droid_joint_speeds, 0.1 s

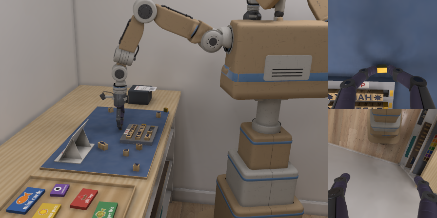R joints 149 -13 -119 77 -59 64 92, 346 -12 351, 0 0 -100, 0 100 0, 126, tips 0 -74 146, 0 74 147. L joints 2 119 -88 102 -2 16 -100, 40 656 34, 1 0 -100, 98 -19 1, 18, tips 0 17 146, 0 -18 147. Torso joints 493. Base. Camera -1377 659 629, 93 -13 -35, -13 -99 2

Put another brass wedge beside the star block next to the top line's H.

[0.00, 0.01, 0.00, 0.01, 0.00, 0.00, 0.00, 0.00, 0.000, 0.000, 0.000, 0.000, 0.000, 0.000, 0.01, 0.02, -0.02, 0.03, 0.01, -0.01, 0.00, 0.98, 0.000, 0.029, -0.009, 0.000, -0.023, -0.008, 0.000, 0.000, 0.000, 0.00]
